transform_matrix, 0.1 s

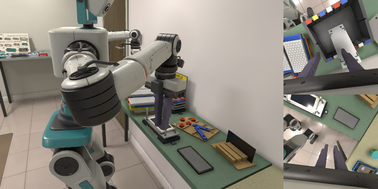R 299 -336 175, 0 0 -100, 50 -87 0, 20. L 349 435 147, 0 0 -100, 5 100 0, 75. Base. Camera 110 -856 500, 21 91 -37, 98 -21 2
right matrix: 0.866 0.499 0.000 0.299 0.499 -0.866 0.004 -0.336 0.002 -0.003 -1.000 0.175; gripper: 0.020
left matrix: -0.999 0.045 0.001 0.349 0.045 0.999 0.001 0.435 -0.001 0.001 -1.000 0.147; gripper: 0.075
base: 0.000 0.000 0.000

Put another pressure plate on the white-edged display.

right matrix: 0.866 0.499 0.000 0.299 0.499 -0.866 0.003 -0.336 0.002 -0.003 -1.000 0.175
left matrix: -0.996 0.001 0.089 0.344 0.002 1.000 0.018 0.443 -0.089 0.018 -0.996 0.140; gripper: 0.080
